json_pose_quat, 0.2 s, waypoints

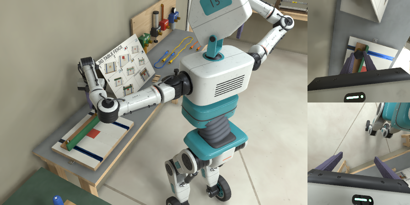R 310 -340 292, -1 0 -100, 0 100 0, 128. L 329 537 98, -1 0 -100, -54 -84 0, 36. Base. Camera -721 755 965, 68 -37 -63, -48 -88 0
{"right": {"position": [0.310, -0.340, 0.292], "rotation": [0.003, 0.001, -1.000, -0.001], "gripper": 0.128}, "left": {"position": [0.329, 0.537, 0.098], "rotation": [0.001, 0.960, -0.279, -0.002], "gripper": 0.036}, "base": [0.000, 0.000, 0.000]}

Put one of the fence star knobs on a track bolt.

{"left": {"position": [0.329, 0.537, 0.097], "rotation": [0.001, 0.960, -0.280, 0.000], "gripper": 0.026}}
